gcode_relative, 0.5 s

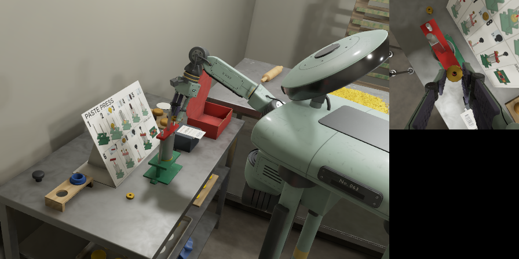R 727 -154 1019, 5 29 -96, 99 -17 0, 28. Base. Camera -138 836 1654, 54 -70 -46, -74 -66 13

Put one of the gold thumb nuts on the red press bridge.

G91 G1 X0.5 Y0.7 Z-7.4 A0.0 B0.0 C0.0 S22.8
